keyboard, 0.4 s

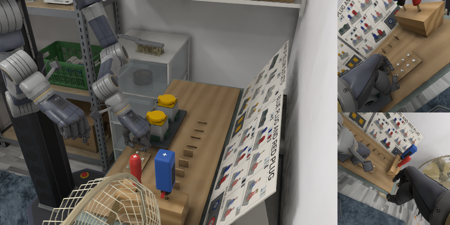R -269 548 704, 0 100 0, 94 0 -33, 26, tips 15 18 124, 15 75 125, 6 43 74, -10 41 66, -21 39 60. L -116 702 829, 0 100 0, -88 0 48, 8, tips 18 -31 106, 18 -64 108, 7 -43 74, -10 -40 66, -21 -39 59. Base. Camera 743, -1 55 83, 100 1 0

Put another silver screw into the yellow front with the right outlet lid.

L> d2 f15
